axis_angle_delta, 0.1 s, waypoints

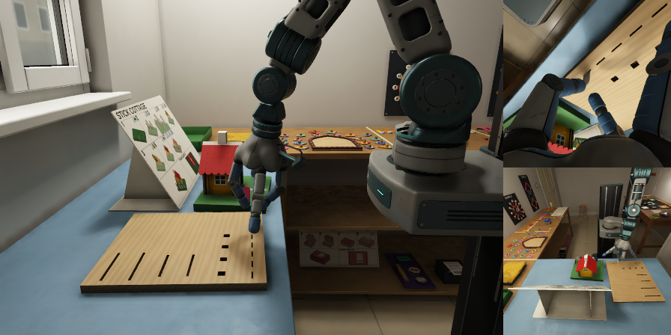R 432 43 82, 18 -11 -98, 98 8 17, 13, tips 0 -16 158, 124 0 139, 0 16 157, -124 0 138. Base. Camera 376 774 382, 8 -95 -29, -100 -8 -1

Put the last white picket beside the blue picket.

position: -0.2 0.0 -1.3; rotation: 0.01 -1.00 0.09 2.0; gripper: 1.3; thumb: 0.0 0.0 0.0; index: -0.1 0.0 0.0; middle: 0.0 0.0 0.1; ring: 0.0 0.0 0.0
base: 0.0 0.0 0.1
